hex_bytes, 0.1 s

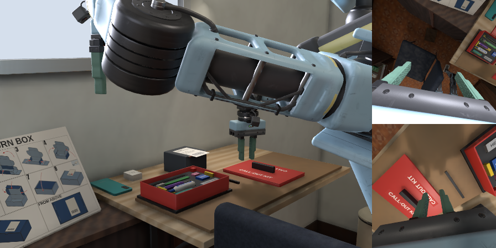R 200 345 1245, -1 100 0, -94 0 -35, 28. L -122 63 741, -1 100 0, 51 0 86, 110. Base. Camera 438, 0 19 98, 100 1 0

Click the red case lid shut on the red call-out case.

7D97437FF8007FE725BF7800800800800800800000800800800
